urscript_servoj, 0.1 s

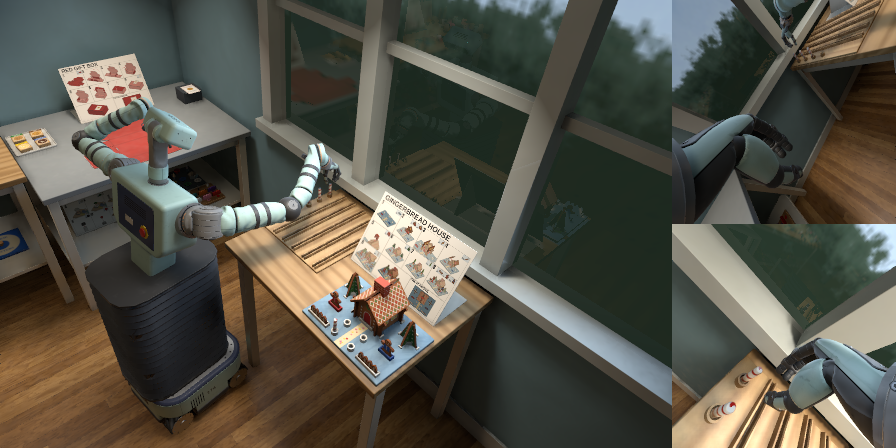R joints 82 37 -33 58 68 -94 60, 735 -217 118, 0 1 -100, 99 -12 0, 27, tips 12 20 105, 18 59 105, 4 59 105. L joints -15 86 63 135 136 -97 44, 337 330 219, 0 0 -100, -88 48 0, 22, tips 12 -22 105, 18 -57 105, 4 -57 105. Torso joints 182. Base. Camera -578 -1328 1297, 60 49 -64, 66 -75 5
servoj([1.4258, 0.6372, -0.5677, 1.0094, 1.1864, -1.6427, 1.0552]) # right
rq_move(171) # right
set_thumb([0.012, 0.020, 0.105]) # right
set_index([0.018, 0.059, 0.105]) # right
set_middle([0.004, 0.059, 0.105]) # right
servoj([-0.2666, 1.5054, 1.0969, 2.3510, 2.3735, -1.6935, 0.7642]) # left
rq_move(186) # left
set_thumb([0.012, -0.022, 0.105]) # left
set_index([0.018, -0.057, 0.105]) # left
set_middle([0.004, -0.057, 0.105]) # left
set_torso([0.182])
set_base([0.000, 0.000, 0.0000])

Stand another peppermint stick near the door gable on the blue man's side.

servoj([1.4829, 0.5579, -0.5987, 0.8490, 1.1136, -1.5391, 1.0074]) # right
rq_move(170) # right
set_index([0.017, 0.059, 0.105]) # right
servoj([-0.2665, 1.5054, 1.0982, 2.3521, 2.3748, -1.6934, 0.7655]) # left
rq_move(187) # left
set_thumb([0.013, -0.022, 0.104]) # left
set_base([0.000, 0.000, 0.0002])
